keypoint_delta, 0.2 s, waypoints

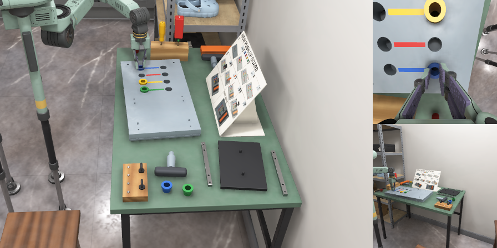R -149 1131 1780, 1 100 0, -98 1 -17, 20. Base. Camera 1197, 4 64 77, 100 -6 0

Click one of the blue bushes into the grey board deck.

R501514500503501501494501500 B500500500
